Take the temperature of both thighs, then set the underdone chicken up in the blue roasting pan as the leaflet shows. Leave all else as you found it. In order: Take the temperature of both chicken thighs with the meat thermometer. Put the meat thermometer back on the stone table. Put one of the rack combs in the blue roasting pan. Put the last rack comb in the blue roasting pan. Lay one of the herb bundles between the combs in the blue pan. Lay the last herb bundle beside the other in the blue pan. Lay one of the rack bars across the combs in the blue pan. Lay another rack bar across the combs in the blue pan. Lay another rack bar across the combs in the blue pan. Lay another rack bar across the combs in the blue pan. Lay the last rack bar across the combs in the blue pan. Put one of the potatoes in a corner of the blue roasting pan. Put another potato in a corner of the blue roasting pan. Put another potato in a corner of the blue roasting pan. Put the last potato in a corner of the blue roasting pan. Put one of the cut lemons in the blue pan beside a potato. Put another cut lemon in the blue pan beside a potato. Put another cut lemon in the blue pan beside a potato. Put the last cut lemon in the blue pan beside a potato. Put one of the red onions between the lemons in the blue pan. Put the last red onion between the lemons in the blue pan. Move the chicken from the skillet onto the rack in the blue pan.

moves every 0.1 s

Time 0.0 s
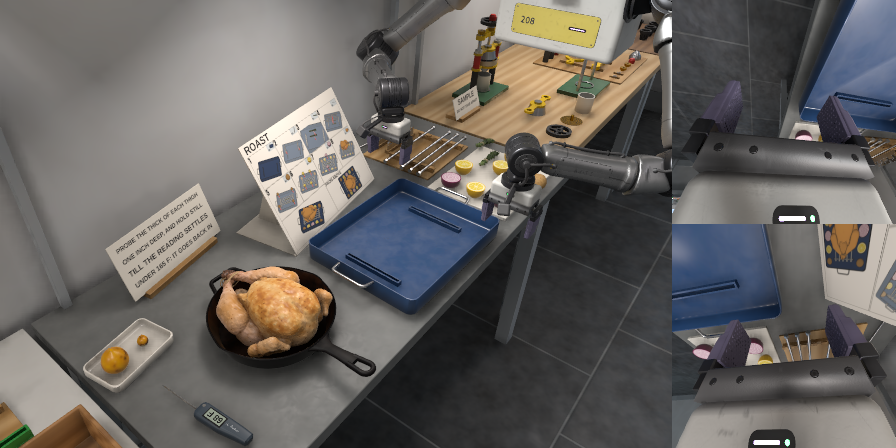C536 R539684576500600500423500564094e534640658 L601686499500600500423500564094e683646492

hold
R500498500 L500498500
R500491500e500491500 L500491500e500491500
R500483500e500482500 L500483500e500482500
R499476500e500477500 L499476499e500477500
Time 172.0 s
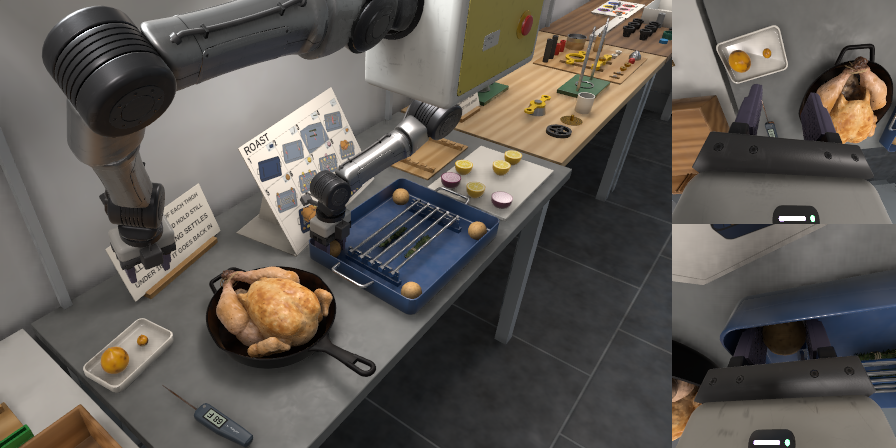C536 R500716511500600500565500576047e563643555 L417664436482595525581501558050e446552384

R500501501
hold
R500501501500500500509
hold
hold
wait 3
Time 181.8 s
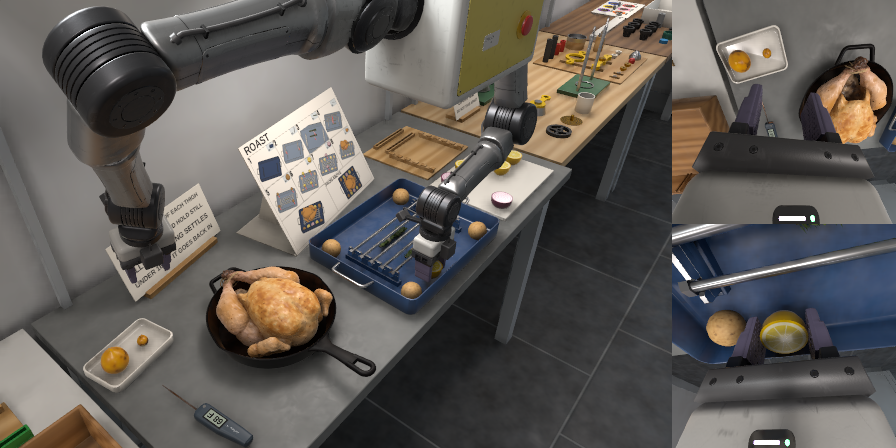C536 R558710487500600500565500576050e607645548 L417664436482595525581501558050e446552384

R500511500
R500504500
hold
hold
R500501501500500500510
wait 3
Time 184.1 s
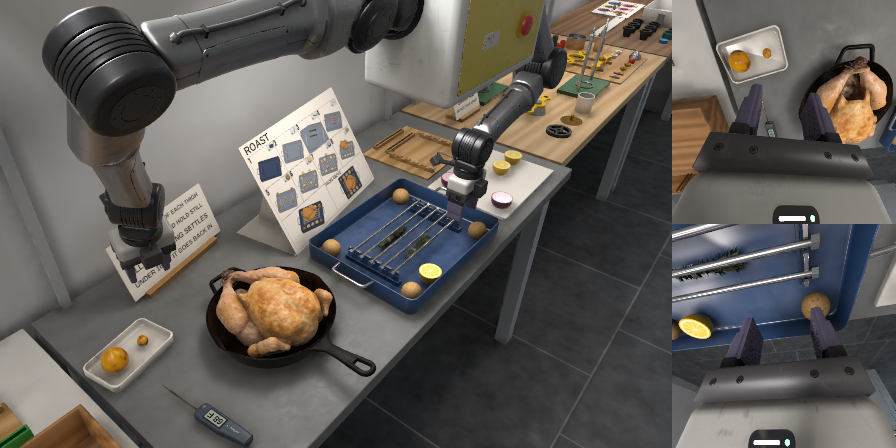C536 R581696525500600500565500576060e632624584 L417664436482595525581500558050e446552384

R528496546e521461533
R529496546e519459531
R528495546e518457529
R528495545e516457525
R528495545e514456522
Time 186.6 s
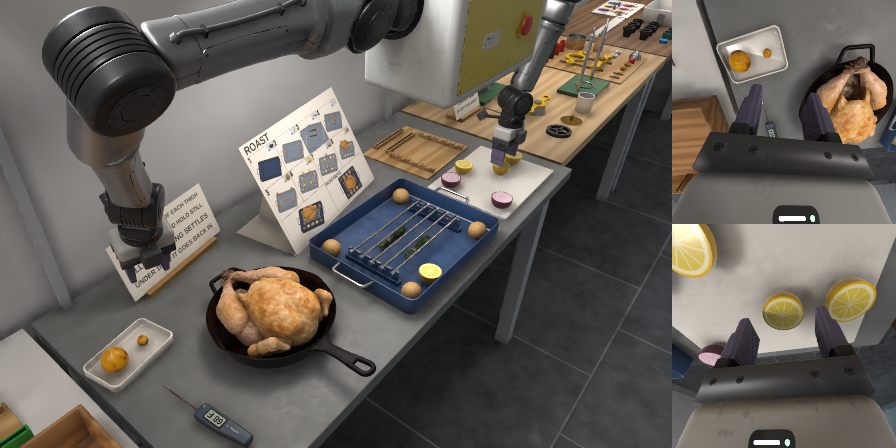C536 R628705605500600500565500576070e647577609 L417664436482595525581501558050e446552384

R500527501
R500521500
R500514500
R500507500
hold
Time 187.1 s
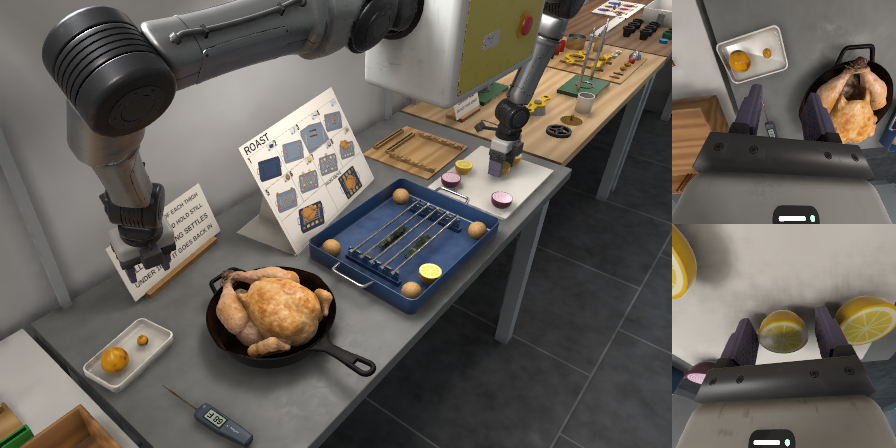C536 R627713605500600500565500576070e644586608 L417664436482595525581501558050e446552384

hold
hold
R500500500500500500497
R500500500500500500496
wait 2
R500500500500500500497
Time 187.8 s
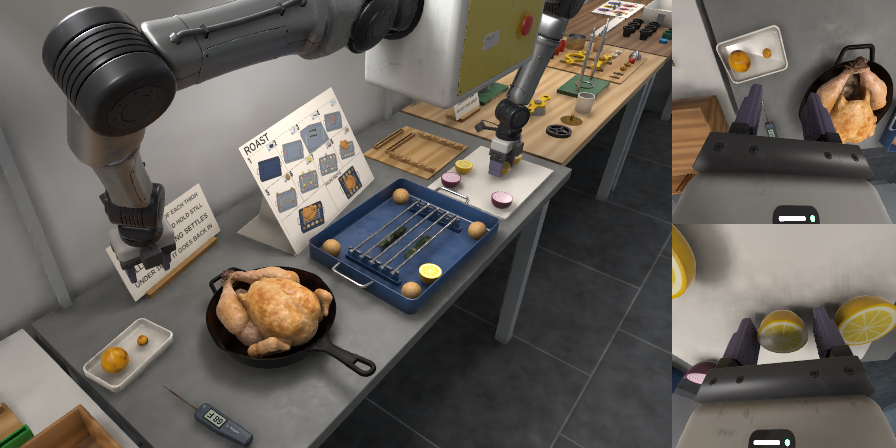C536 R627713605500600500565500576063e644586608 L417664436482595525581500558050e446552384

hold
R500500500500500500497
hold
R500500500500500500497
hold
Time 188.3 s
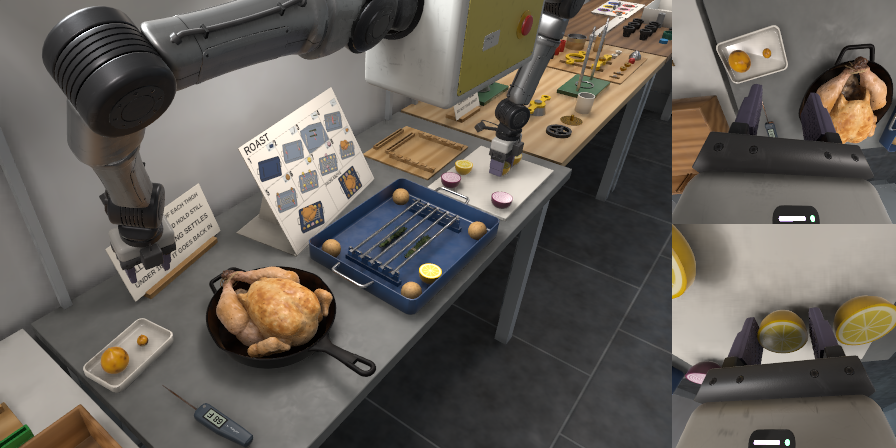C536 R627713605500600500565500576057e644586608 L417664436482595525581500558050e446552384

R500500500500500500497
hold
R500500500500500500497
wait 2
R500500500500500500497
hold
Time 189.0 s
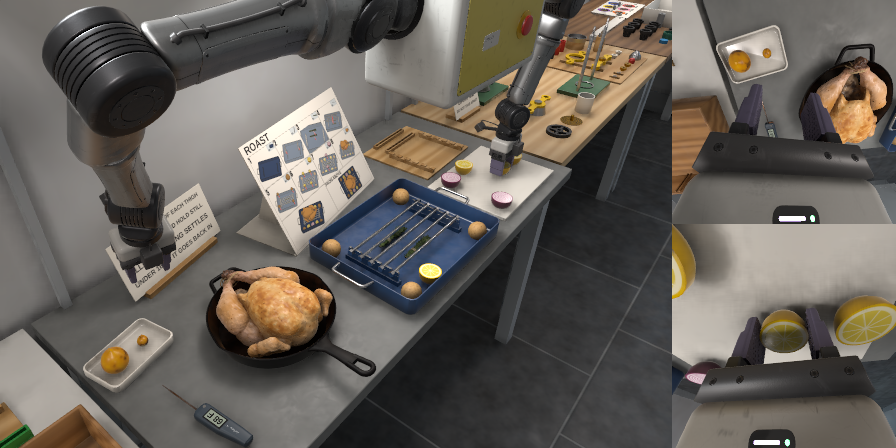C536 R628713605500600500565500576050e644586608 L417664436482595525581500558050e446552384

hold
R500490500
R500473500
R498461496
R493460485
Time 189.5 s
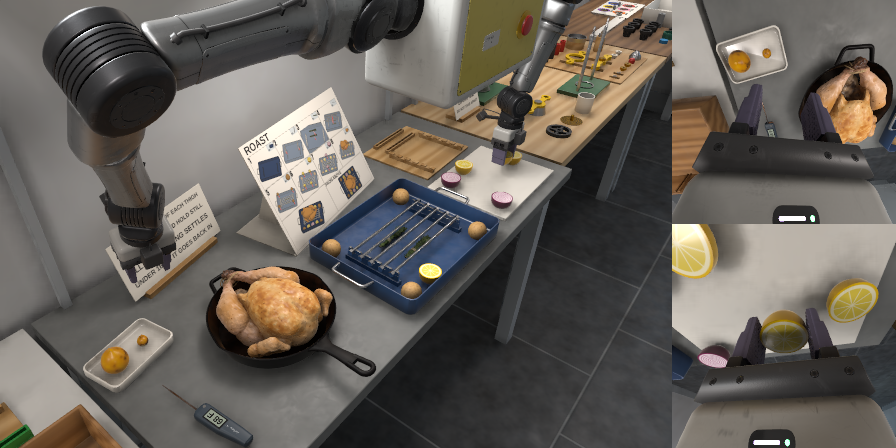C536 R627703605500600500565500576050e647578609 L417664436482595525581500558050e446552384

R485471471
R479486459
R475497452500500500500e498513498
R474501449
R474500451
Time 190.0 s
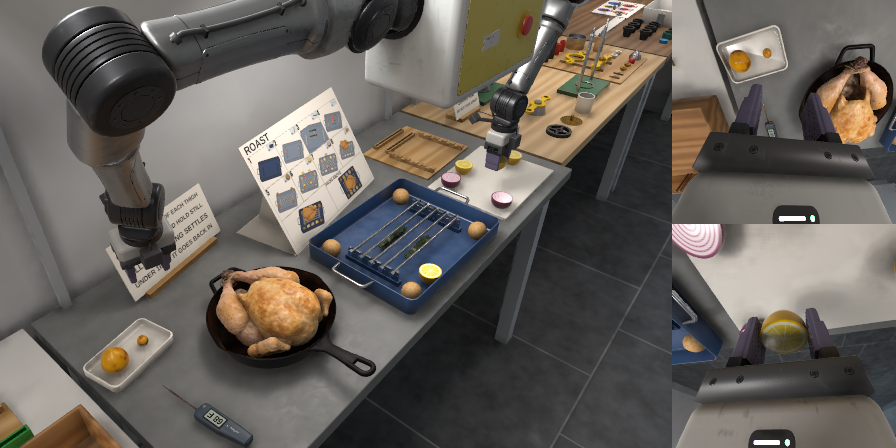C536 R615696582500600500565500576050e648578608 L417664436482595525581501558050e446552384

R476500451
R475500451
R475501451
R475500451
R476500451
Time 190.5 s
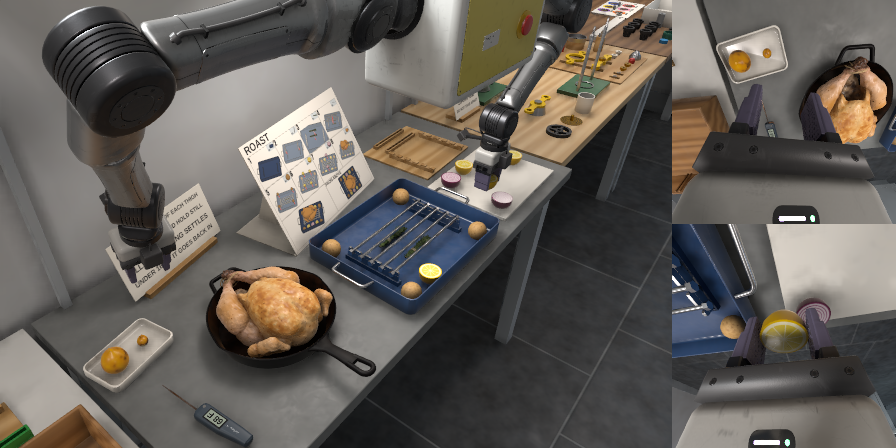C536 R603696556500600500565500576050e646594602 L417664436482595525581501558050e446552384

R475500451
R475500450e487540477
R474500450
R474500452
R476502451
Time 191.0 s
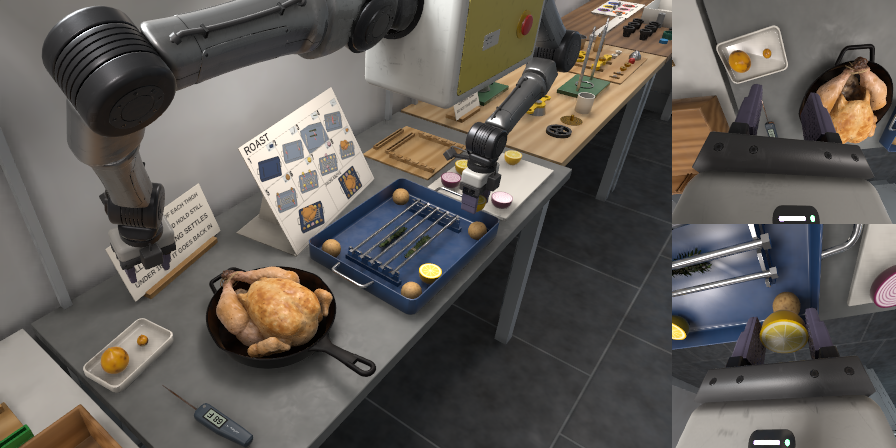C536 R589696530500600500565500576050e640615588 L417664436482595525581501558050e446552384

R477504452
R480514460e481532468
R487528475
R494537490
R499537497
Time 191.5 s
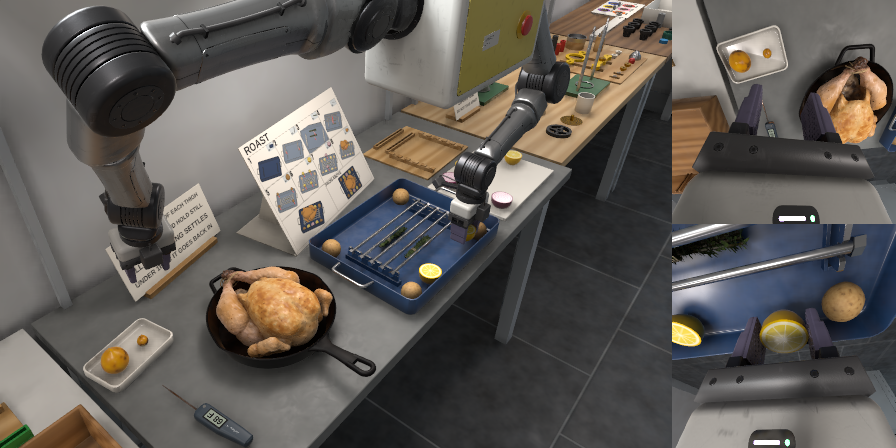C536 R582708516500600500565499576050e632629573 L417664436482595525581501558050e446552384

R500529499
R500518500
R500508501
R500503501
R500501500
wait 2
R500501500500500500510
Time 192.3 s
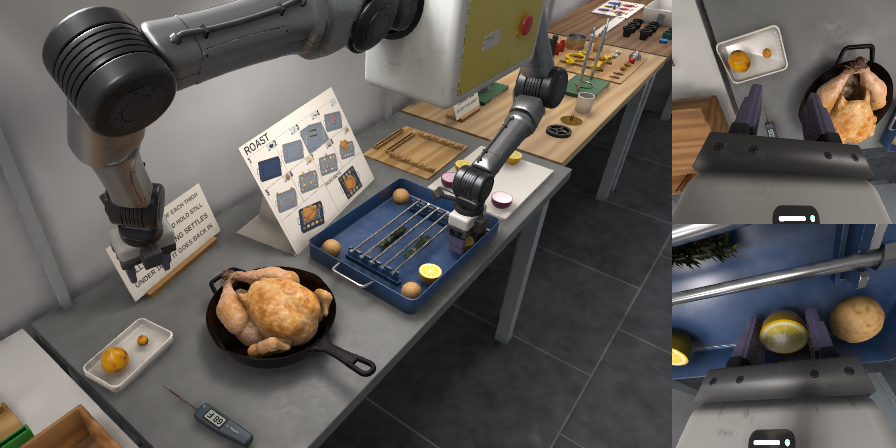C536 R582715516500600500565500576050e630631571 L417664436482595525581500558050e446552384

hold
hold
hold
hold
hold
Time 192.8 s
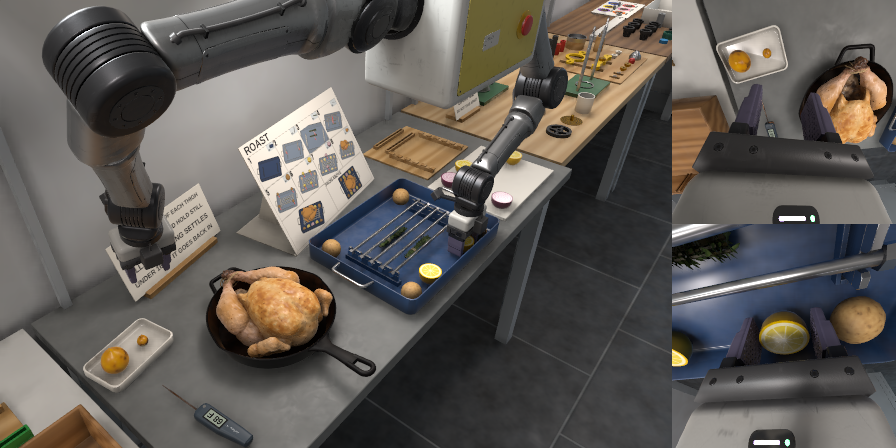C536 R582715516500600500565500576060e630632571 L417664436482595525581500558050e446552384

R500489500e500497506
R500471500
R504461508
R512464520
R520474533
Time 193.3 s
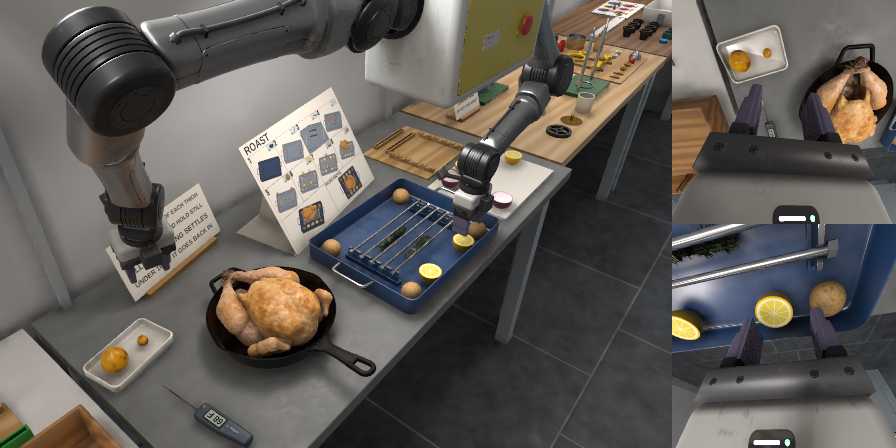C536 R585700521500600500565500576060e634626577 L417664436482595525581500558050e446552384

R525485543e519465536
R528492548e517461538
R528494550
R528495549
R528495548
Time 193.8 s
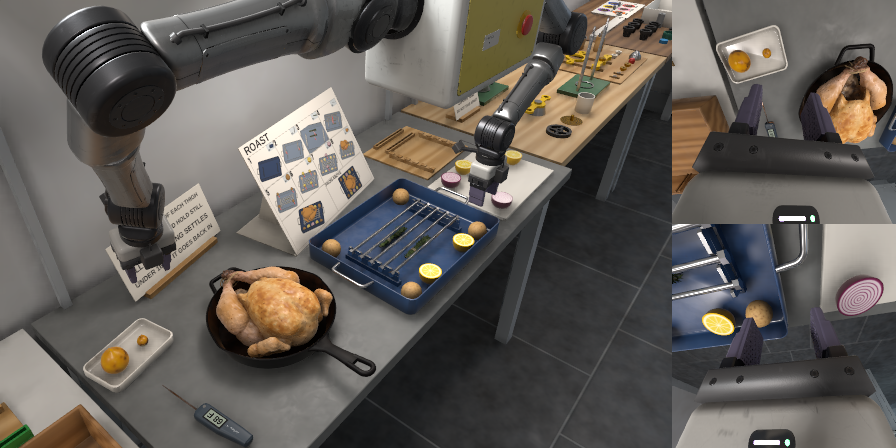C536 R599696545500600500565500576060e643606594 L417664436482595525581500558050e446552384

R528495548
R528494549
R528494549
R529494549
R528495548
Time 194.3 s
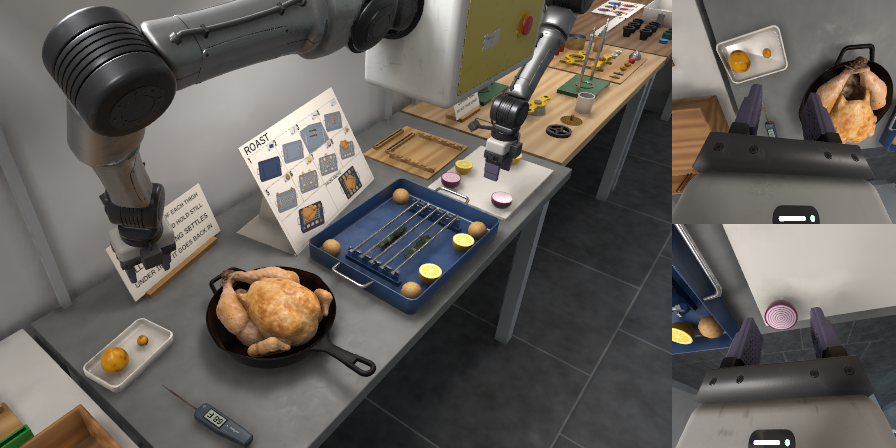C536 R613693568500600500565500576060e648584605 L417664436482595525581500558050e446552384

R528495548
R528495548
R529494548
R528494548
R528494548
